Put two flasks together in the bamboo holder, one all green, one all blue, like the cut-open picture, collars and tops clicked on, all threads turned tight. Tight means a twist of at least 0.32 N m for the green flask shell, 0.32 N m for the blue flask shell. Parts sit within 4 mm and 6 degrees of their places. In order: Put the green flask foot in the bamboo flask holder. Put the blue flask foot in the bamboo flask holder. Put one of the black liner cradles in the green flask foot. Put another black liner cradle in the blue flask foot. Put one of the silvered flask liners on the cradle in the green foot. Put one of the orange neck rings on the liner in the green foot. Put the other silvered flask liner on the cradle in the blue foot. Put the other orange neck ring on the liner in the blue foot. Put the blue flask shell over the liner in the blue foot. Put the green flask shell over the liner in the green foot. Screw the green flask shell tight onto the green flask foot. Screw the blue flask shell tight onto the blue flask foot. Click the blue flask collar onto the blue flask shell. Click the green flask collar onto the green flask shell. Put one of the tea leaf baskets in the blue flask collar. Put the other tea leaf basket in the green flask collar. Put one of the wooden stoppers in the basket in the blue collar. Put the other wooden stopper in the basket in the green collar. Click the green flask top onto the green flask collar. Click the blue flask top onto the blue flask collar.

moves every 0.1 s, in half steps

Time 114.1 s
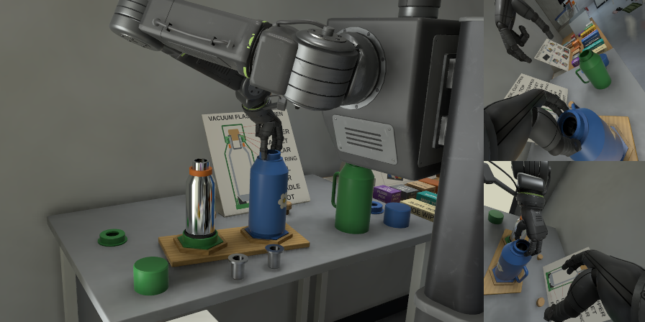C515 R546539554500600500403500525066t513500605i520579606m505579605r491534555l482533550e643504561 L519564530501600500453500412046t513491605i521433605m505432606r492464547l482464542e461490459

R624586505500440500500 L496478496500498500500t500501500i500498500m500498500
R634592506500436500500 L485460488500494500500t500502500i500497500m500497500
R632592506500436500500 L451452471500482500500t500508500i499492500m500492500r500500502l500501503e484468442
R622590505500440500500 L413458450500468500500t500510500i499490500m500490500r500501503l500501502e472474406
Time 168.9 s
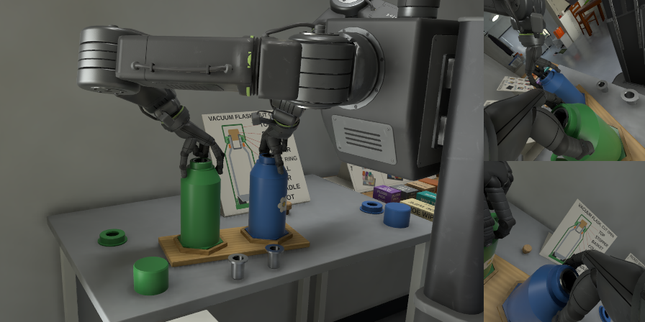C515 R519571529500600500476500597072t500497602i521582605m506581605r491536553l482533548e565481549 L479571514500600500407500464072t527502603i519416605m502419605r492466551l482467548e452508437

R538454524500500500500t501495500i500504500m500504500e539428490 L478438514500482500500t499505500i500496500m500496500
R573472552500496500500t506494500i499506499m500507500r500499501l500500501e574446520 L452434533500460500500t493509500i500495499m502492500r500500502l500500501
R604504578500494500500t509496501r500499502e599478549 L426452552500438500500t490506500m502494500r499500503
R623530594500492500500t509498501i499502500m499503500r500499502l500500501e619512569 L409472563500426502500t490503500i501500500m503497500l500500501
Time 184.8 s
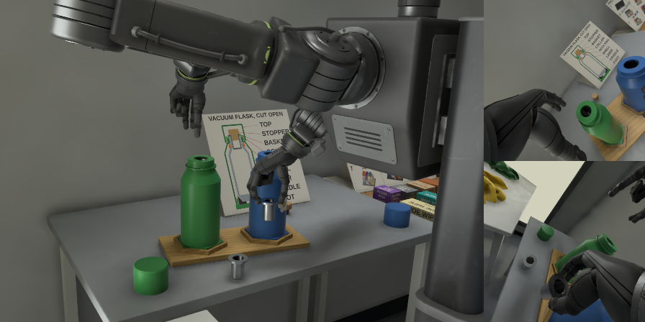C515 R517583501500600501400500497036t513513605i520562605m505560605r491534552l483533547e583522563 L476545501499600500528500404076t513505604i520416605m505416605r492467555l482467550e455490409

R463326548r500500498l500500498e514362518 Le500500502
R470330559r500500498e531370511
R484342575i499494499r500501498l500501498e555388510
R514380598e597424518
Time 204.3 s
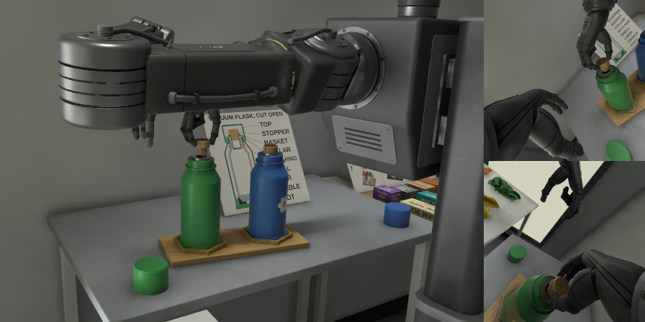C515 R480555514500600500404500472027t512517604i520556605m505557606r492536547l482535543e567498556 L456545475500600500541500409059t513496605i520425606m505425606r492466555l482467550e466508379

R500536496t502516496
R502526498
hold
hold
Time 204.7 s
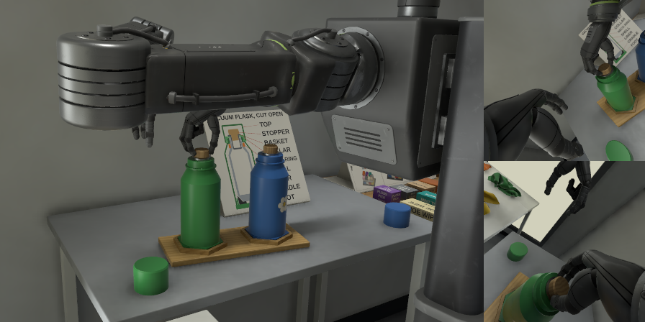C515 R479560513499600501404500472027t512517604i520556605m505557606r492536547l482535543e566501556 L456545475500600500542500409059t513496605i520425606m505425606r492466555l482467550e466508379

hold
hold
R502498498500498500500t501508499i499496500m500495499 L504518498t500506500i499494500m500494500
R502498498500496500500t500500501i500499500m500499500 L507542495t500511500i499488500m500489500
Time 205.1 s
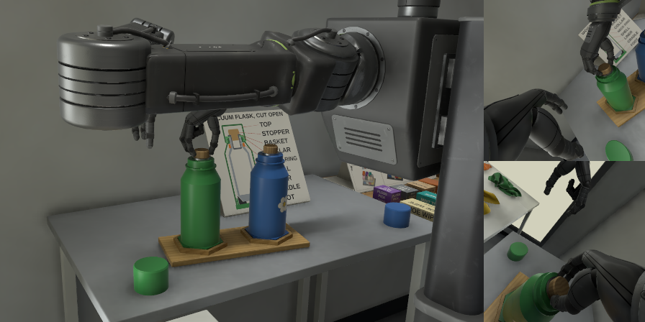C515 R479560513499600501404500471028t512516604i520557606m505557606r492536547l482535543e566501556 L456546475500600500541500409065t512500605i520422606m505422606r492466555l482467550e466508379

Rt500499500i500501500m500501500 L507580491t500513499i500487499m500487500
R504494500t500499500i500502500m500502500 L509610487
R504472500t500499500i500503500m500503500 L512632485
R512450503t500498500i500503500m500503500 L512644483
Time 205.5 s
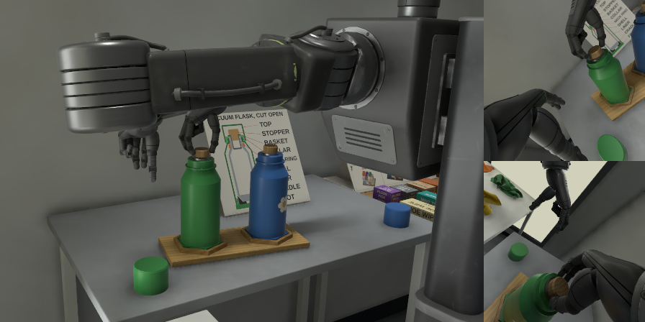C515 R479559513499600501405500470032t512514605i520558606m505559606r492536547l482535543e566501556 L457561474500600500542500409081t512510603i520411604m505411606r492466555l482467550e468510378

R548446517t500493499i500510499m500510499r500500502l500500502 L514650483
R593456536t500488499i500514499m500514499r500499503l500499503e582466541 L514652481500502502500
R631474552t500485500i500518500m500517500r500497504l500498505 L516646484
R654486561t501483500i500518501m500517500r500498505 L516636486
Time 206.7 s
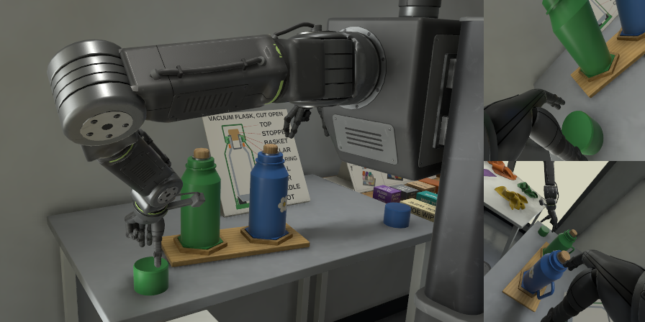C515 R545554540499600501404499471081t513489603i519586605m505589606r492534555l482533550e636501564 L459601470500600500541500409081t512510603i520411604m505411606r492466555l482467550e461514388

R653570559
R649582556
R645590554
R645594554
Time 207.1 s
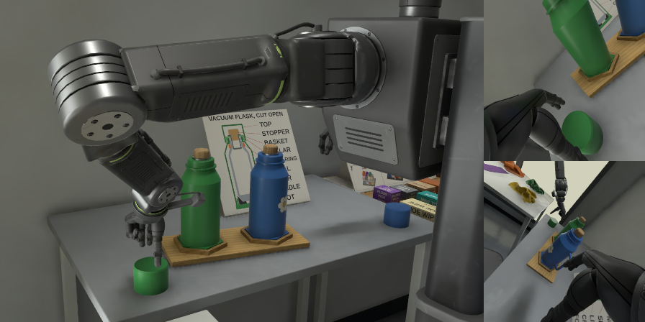C515 R568567549499600500404499471081t513489603i519586605m505589606r492534555l482533550e660509550 L459601470500600500541500409081t512510603i520411604m505411606r492466555l482467550e461514388

R643596554
R643596556e567516415
R643596554
R641596553
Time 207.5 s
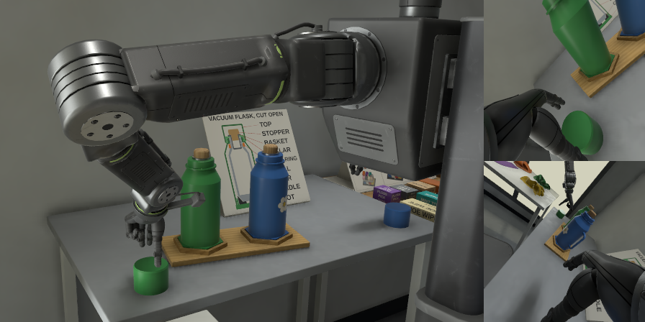C515 R590582558499600500404499471081t513489603i519586605m505589606r492534555l482533550e672511536 L459601470500600500541500409081t512510603i520411604m505411606r492466555l482467550e461514388

R637596551
R628592548
R595584534500502498500
R560572521e488496521
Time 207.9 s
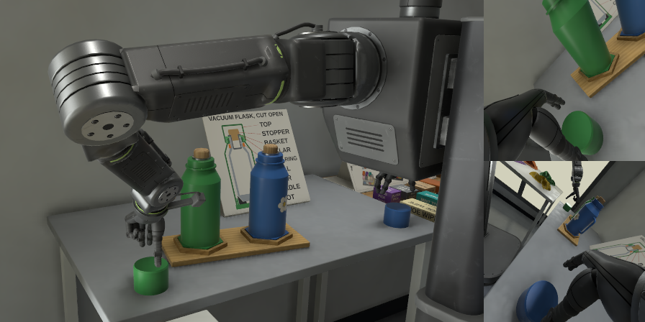C515 R609597565499600500404499471081t513489603i519586605m505589606r492534555l482533550e675512531 L460601470500600500541500409081t512510603i520411604m505411606r492466555l482467550e461514388

R527548509
hold
R504508500
hold
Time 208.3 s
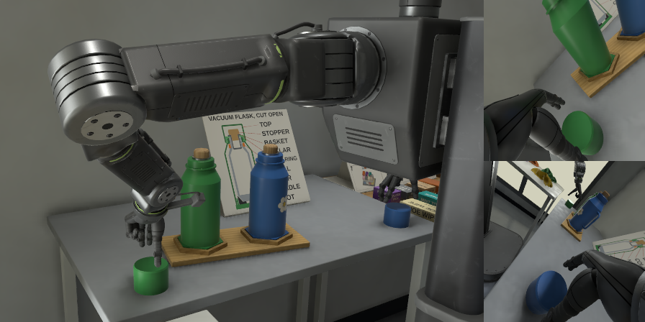C515 R611601566500600500404500472081t513489603i519587605m505589606r492534555l482533550e673512534 L459601470500600500541500409081t512510603i520411604m505411606r492466555l482467550e461514388

hold
hold
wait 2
R496498498 L498500498
hold
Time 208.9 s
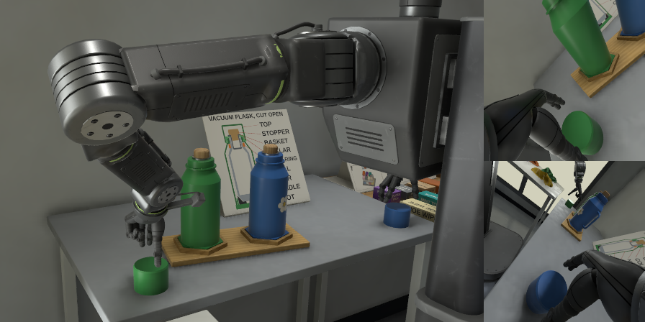C515 R611601566500600500404500472081t513489603i519587605m505589606r492534555l482533550e673512534 L459601470500600500541500409081t512510603i520411604m505411606r492466555l482467550e461514388

L498500498
hold
hold
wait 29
R500510496 L500510498
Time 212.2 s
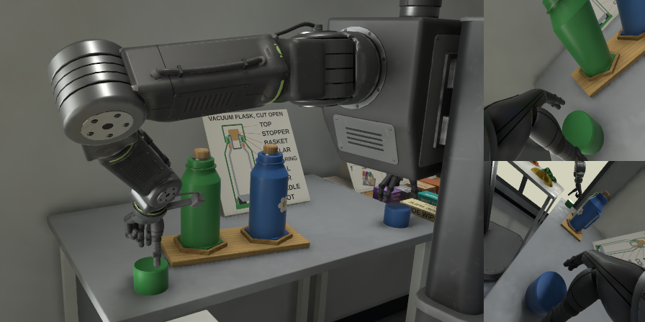C515 R611601566500600500404500472081t513489603i520588605m505589606r492534555l482533550e673512534 L459601470500600500541500409081t512510603i520411604m505411606r492466555l482467550e461514388

R500522496 L500522498
R500534498 L500534498e497520514
R502538498 L500538498e494520515
R500528498 L502528498
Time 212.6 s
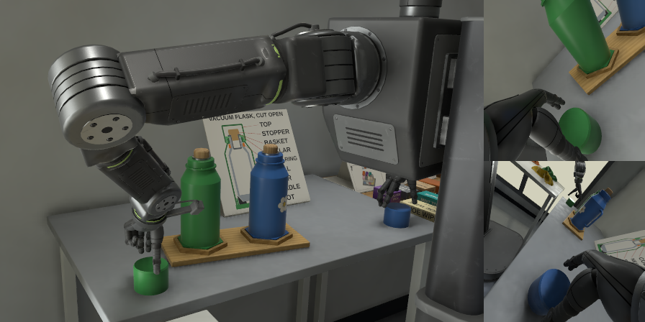C515 R610606566500600500404500472081t513489603i520588605m505589606r492534555l482533550e671512537 L459606470500600500541500409081t512510603i520411604m505411606r492466555l482467550e460516390

hold
L502504498
R502500498
hold
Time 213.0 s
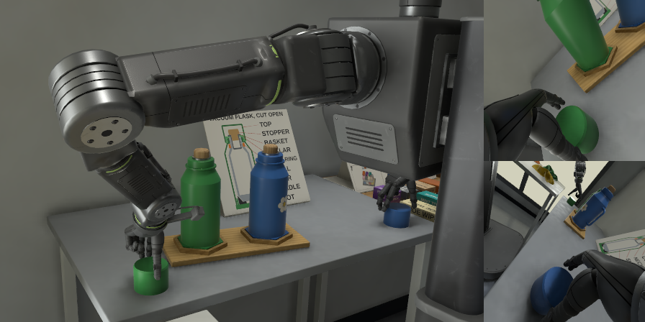C515 R611608565500600500404500472081t513489603i520588605m505589606r492534555l482533550e670512539 L459608470500600500541500409081t512510603i520411604m505411606r492466555l482467550e460517391

hold
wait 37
R500502498t500507502i500497501m500498500e495496510 L500502498t500493501i500505501m500502499
R500504498500498500500t500513502i500491501m500492500e493496511 L500504498t500487501i500511501m500508499
Rt500515501i500488500m500489500e493496511 Lt500485501i500514501m500511500
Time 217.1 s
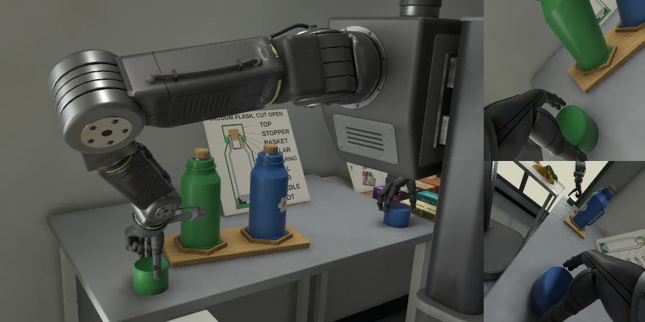C515 R611608565500600500404500472077t513495605i519584606m505586606r492534555l482533550e670512539 L459608470500600500541500409076t513504604i520417605m505414605r492466555l482467550e460517391

Rt500511500m500489500 L500504500t500488500i500511500m500512500
Rt500500499i501501499m500489500 Lt500499500i500499500m500512500
R500500500t500501500i500507500m500499500 Lt500497500i499500500m500501500
Rt500510501i500498501m500498500r500500499 Lt501488500i499504500m500502500r500500499l500500499
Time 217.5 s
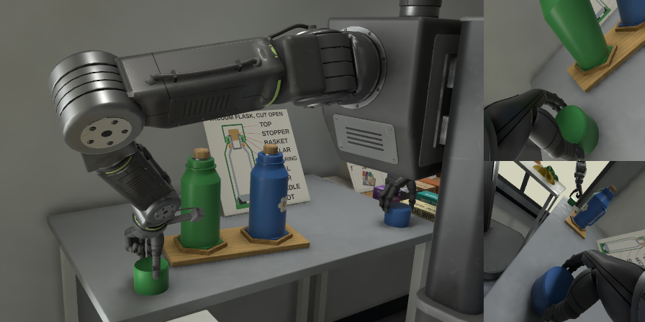C515 R611608565500600500404500471067t513499604i520581606m505577606r492534555l482533550e669512540 L459608470500600500541500409065t513500604i520421605m505423605r492466555l482467550e459517391

R500496498t500521500i499491500m500495499r500500497l500500498 L500496498t501477499i499509500m500505499r500500498l500500498
R498476498t501524499i499488500m500490499l501500498 L500476498t501474498i500511500m500510499r500500497
R494450495t501521499m500488499 L502448502i499512500m500511499l501500498
R471418487i500490501m500487499r500500498l501500498 L510410515500504500500i499514500m500512499r500500498l501500498
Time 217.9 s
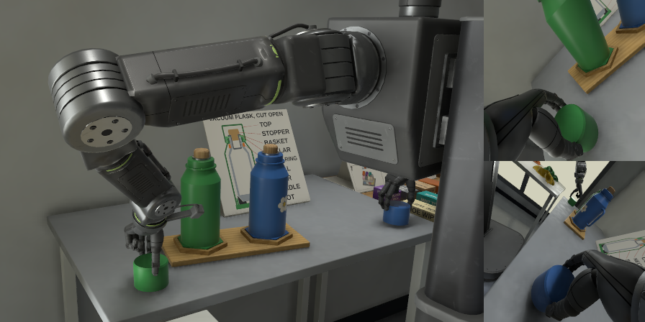C515 R610606565500600500404500471062t513504605i520579606m505579605r492534553l483533548e671511538 L459605470500600500541500409062t512496604i520422605m505422605r492466552l482467548e460516390

R448394476t501521498r500500498 L517378530500506500500r500500498
R423380466r500500498l500500498 L523358545500510498500r500500498l500500498
R408376460 L528348555500510498500
R400374459r500500498l500500498 L530344560500512498500i499513501r500500498l500500498
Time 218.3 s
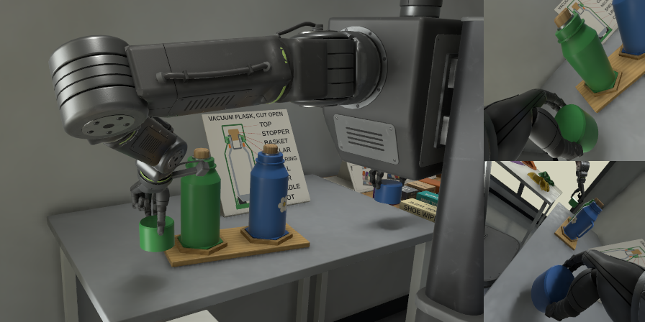C515 R600588561500600500404500471062t513504605i520579606m505578605r492534550l482533546e674508534 L462585477500600500538500407062t512496604i520422605m505422605r492467550l482467546e462512386

R398374457 L532344560500512500500
R398372457 L536344562500512500500
R398374455r499501498l500501499 L539348569500514500500t502476498i499513500r500499499l500499498
R394376454 L543362585500516500500e463452586
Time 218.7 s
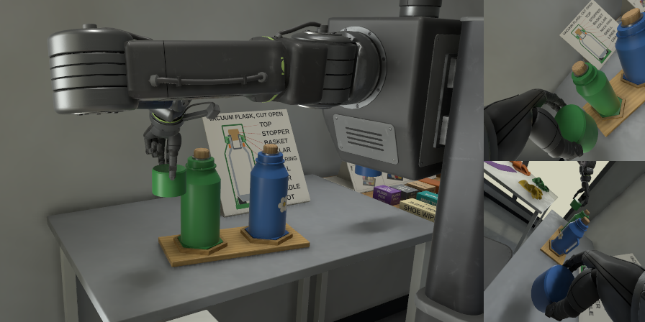C515 R583568555501600501404501471062t513504605i520579606m505578605r492534549l482533544e671508537 L467560487500600500532500405062t512496604i520422605m505422605r492466549l482467544e459508391

R390380452 L551380602500518500500e460440614
R383394449 L558412617500520500500r499499499l500499499
R373408446 L561442621500522500500
R362432441r500501499l500501499 L552476600502518500500
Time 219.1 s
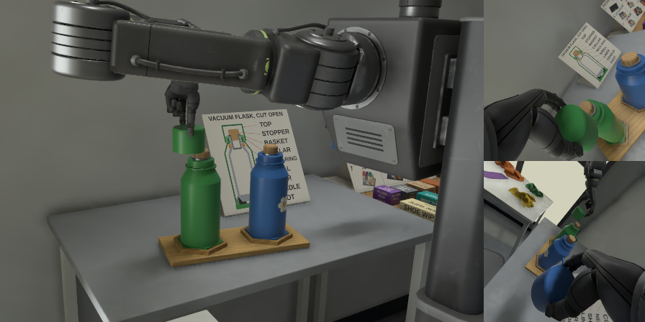C515 R565550548501600501404501471062t513504605i520579606m505578605r491535548l482534544e660508550 L475544504500600499521499402062t512497604i520422605m505422605r491465548l482465543e453499411

R354450436e349482596 L537502570502512500500
R348466431 L520514536r500499499
R346476431 L509514513
R348482431 L504508502502502498500
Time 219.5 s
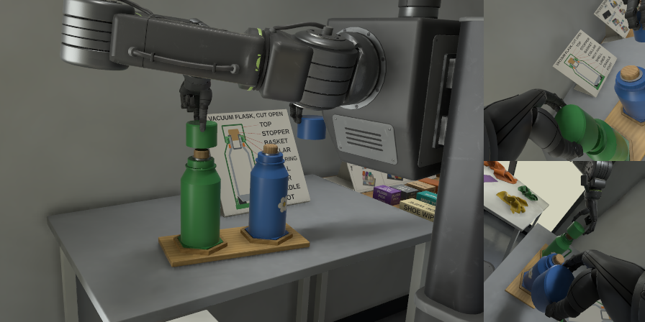C515 R541544538501600500404501471062t513504605i520579606m505578605r491535547l482535543e634505565 L480545514499600499516499401062t512497604i520422605m505422605r491464547l482465542e452497422

R358488436
R391500450
R427514466 L500500498
R464520482
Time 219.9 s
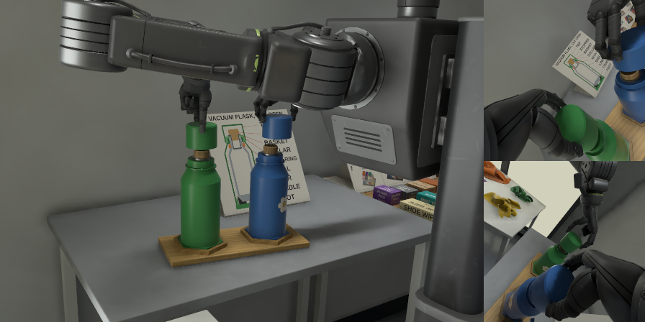C515 R522543530501600500404501471062t513504605i520579606m505578605r491535547l482535543e611504569 L480546514500600500515500401062t512497604i520422605m505422605r491464547l482465542e452498422

R487518493
L504498498
hold
hold
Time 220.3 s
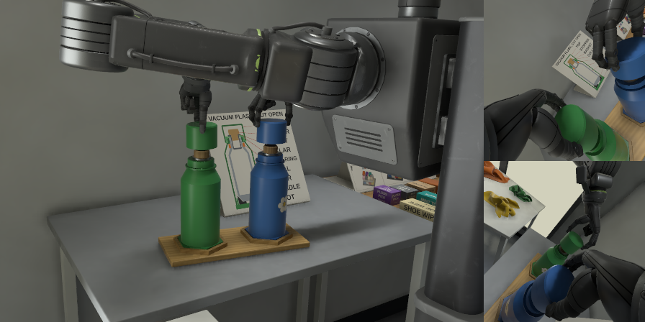C515 R520545529500600500404500471062t513504605i520579606m505578605r491535547l482535543e609505569 L480546514500600500515500401062t512497604i520422605m505422605r491464547l482465542e452498421

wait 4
R504500498 L504498498
hold
hold
hold
R502508500504500500500 L502508498500500502500
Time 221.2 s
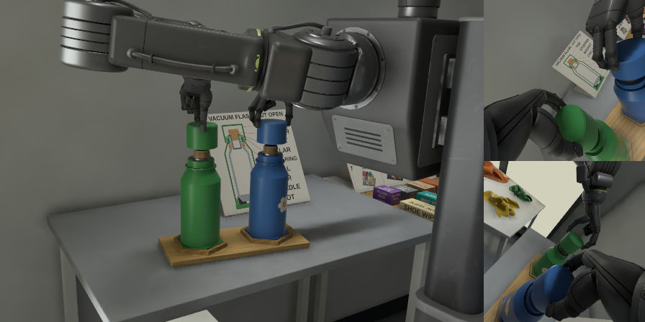C515 R520545529500600500404500471062t513504605i520579606m505578605r491535547l482535543e609505569 L480546514500600500515500401062t512497604i520422605m505422605r491464547l482465542e452498422

R502520500508500501500e494502499 L500518498
R502528500i498490501m501488499r500501500e494506499 L500528498
R502534500e496508500 L500532498
R502534498 L502534498
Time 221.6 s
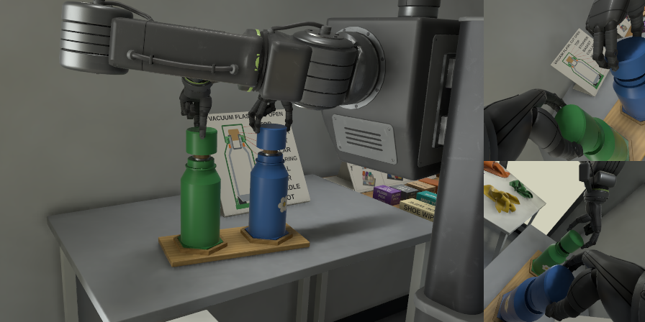C515 R520549530500600503404501471062t513504605i520579606m505579605r492536547l482535543e609506569 L480549513500600500515500401062t512497604i520422605m505422605r491464547l482465542e452499422

R502536498 L502534498
R502534498 L502532498
R502530498 L502530498
R502522498 L502520498
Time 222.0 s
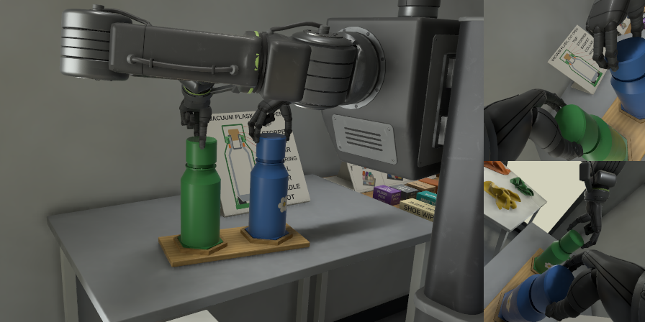C515 R520555530500600503404501471062t513504605i520579606m506579605r492536547l482535543e609508569 L480555513499600500515500401062t512497604i520422605m505422605r491464547l482465542e451502422

L502512498
hold
hold
hold
R502506500t501526497i499487500m500485498 L502506498t503471496i499516500m500514499
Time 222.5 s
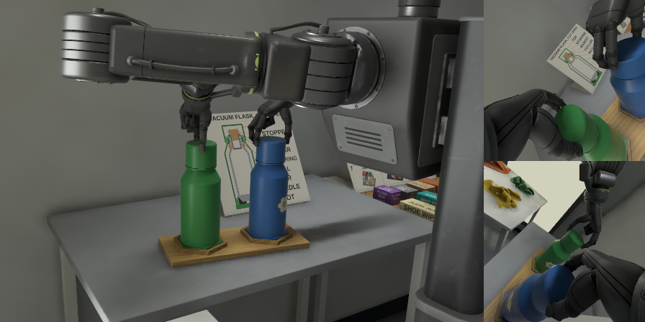C515 R520556529500600503404501471062t513504605i520579606m506579605r492536547l482535543e609509569 L480556513499600500515500401062t512497604i520422605m505422605r491464547l482465542e451503422

R502510500t502540491i499479499m500478496 L502512498t505457490i498523499m500521497r500500501l500500501
R502516498t503544489i499477499m499476496 L502518498t505454487i498525498m500523496
R502522498t503546487i498476498m500475495 L502524498t505453486i498526498m500524496e500504504
R502526500m500475495 L500526500i498527498r500499499
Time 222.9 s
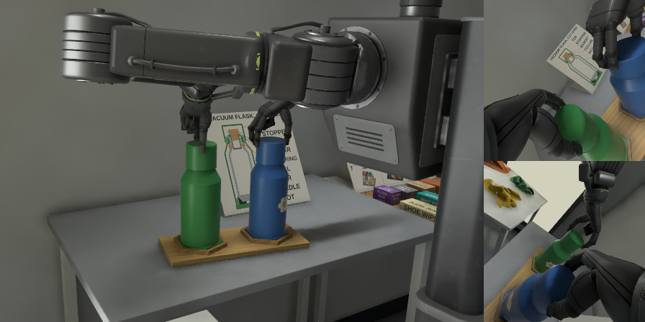C515 R520557529499600504404500471061t512505605i520578606m505578605r492536547l482535543e609510569 L480557513499600501515501401061t512495604i520422605m505422605r491464548l481465543e451503422

R502526500t504545487 L500528500t504453486i498526498
Lt504455487i499525498m500523496l500500499
L500524500t504459490i499522499m500521497
R500512502t505544489i499478499m500477496 L500514500t504464493i499520500m500518498
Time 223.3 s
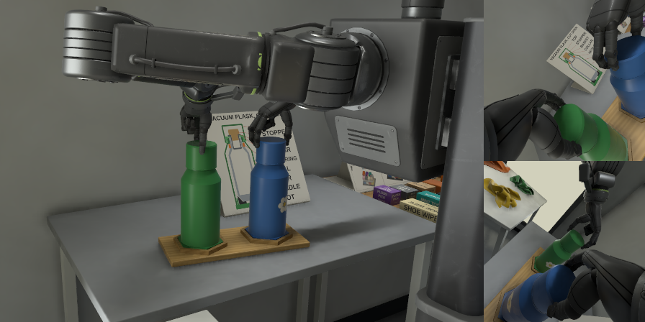C515 R520557529499600504404500471061t511504604i519578605m505578605r492536547l482535543e608510569 L480557513499600501516501401061t511495604i520422605m505422605r491463547l481465542e451503423

R502502502t505541490i499479499m500478497 L500504500t503468495i499517500m500516499
R502494502t504539491i499481499m500479497 L500496500t503471496i499516500m500514499
R502488500t504537493i499482500m500480498 L500490498498500500500
R502488500t503536493m500481498 L502490498t503468495m500515499
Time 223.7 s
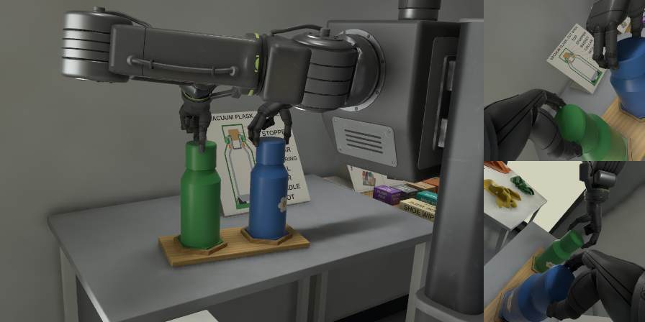C515 R520557530500600503404501471061t512504604i520578605m505578605r492536547l482535543e609510569 L480556514499600500516500401061t512496604i520422605m505422605r491463547l481465542e451502423

Rt503534494i499483500m500482498 Lt503463493i499519500m500518498
Lt504458490i498522499m500521497
Rt503536493i499482500m500480497 Lt504456488i498523498m500522496
Lt504456488i498524498
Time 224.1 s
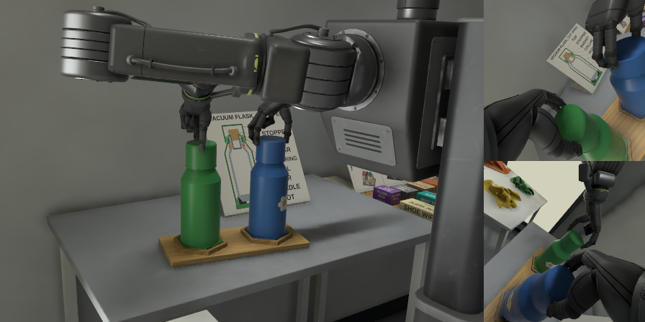C515 R520556530500600503404501471061t512504604i520578605m505578605r492536547l482535543e609510569 L480556514499600500516500401061t512496604i520422605m505422605r491463547l481465542e451502422

hold
Lt504458490i498522499m500521497
R502498498t501519499i499491501m500490500 L502498498t501478498i499511500m500511499
R502502498t501500500i499500500m500499500 L502500498t500499500i499500500m499500500
Rt500499500i500501500m500501500 L502502498t500501500i500499500m500499500
R502502498t500499500i500502500m500502500 Lt500501500i500498500m500498500
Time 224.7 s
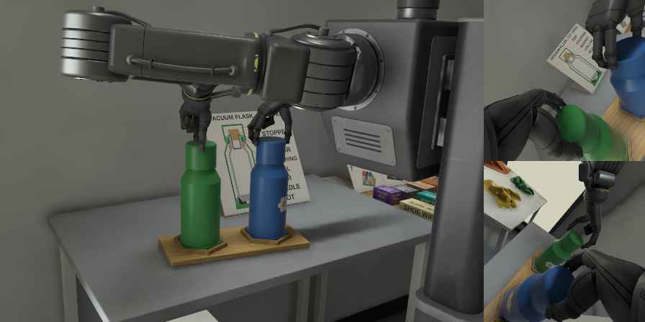C515 R520556530500600503404501471065t512502604i520579605m505579605r492536547l482535543e609510569 L480556513499600500516500401065t511498604i520421605m505421605r491463547l481465542e451502422

R504490498t500499500i500502500m500502500 L500488496t500501500i500498500m500498500
R506472503500502500500t500498500i500502500m500502500 L495466493500498500500t500501500i500498500m500498500
R518458522500512500500t500491499i500507499m500508500r500499503l500499503 L470450479500492500500t501509499i500493500m500492500r500501503l501501503
R539456552500526500500t500487499i500507499m500508500 L433446453500484500500t501512499m500491500
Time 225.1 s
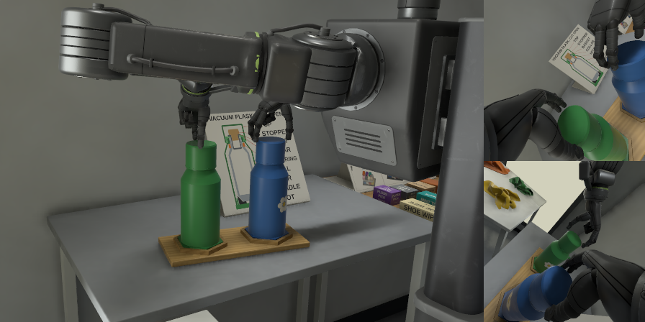C515 R520553531500600503404501473072t512499604i520584605m505583605r492536547l482535543e610508569 L478552513499600500517500401072t512501604i520417605m505417605r492464547l481465543e452501421

R561462583498540500500m501506500r500498506l500499505e591476492 L399452431500476500500t501511499i500494499r500503504l501502505e514496407
R577468603498550500500r500500503 L380458419500470500500t501505499r500501504l500501503e519498393
R583472611498554500500t501500500r500500503 L390464424500472500500r500500503e522502412
R581476611498552500500r500500502l500500501 L410474438500478500500r500500503l500500501
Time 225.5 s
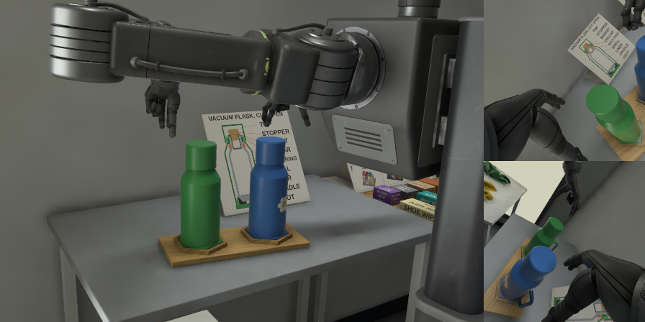C515 R531548545500600502400500496081t512488603i520589604m505589606r492535552l481534548e626505567 L461545502499600500530501405081t513511603i520411604m505410605r492466552l482467547e454500405

R570480598498546500500l501500501 L440484457498486500500t500499500l500500501
R554484576500536500500 L466490476498492500500r500500502l501500501
R535490548500524500500r500500501 Ll501500501
R520494524l500499501 L496498496500498500500r500500501l500500501
